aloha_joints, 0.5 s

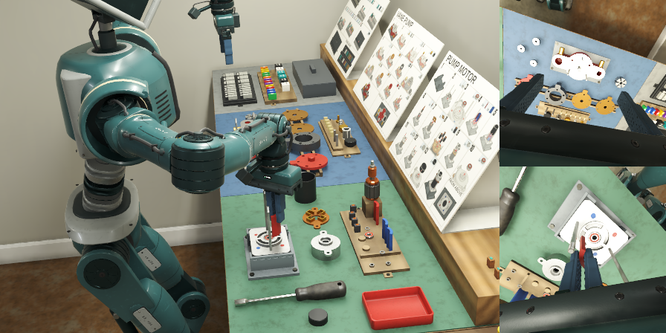R joints 106 68 -115 129 88 -78 13, 344 -264 113, 0 0 -100, -74 67 0, 7. L joints 0 116 18 120 -59 91 -146, 327 349 303, 0 0 -100, 0 100 0, 110. Torso joints 430. Base. Camera 153 -1460 845, 10 89 -45, 98 -15 -8
[-0.004, 2.029, 0.307, 2.095, -1.028, 1.581, -2.541, 1.00, 1.848, 1.186, -2.011, 2.258, 1.532, -1.362, 0.220, 0.06, 0.430, 0.000, 0.000, 0.000]

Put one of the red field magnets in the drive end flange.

[-0.004, 2.028, 0.306, 2.096, -1.029, 1.580, -2.541, 1.00, 1.831, 1.193, -2.021, 2.267, 1.507, -1.345, 0.237, 0.05, 0.430, 0.000, 0.000, 0.000]
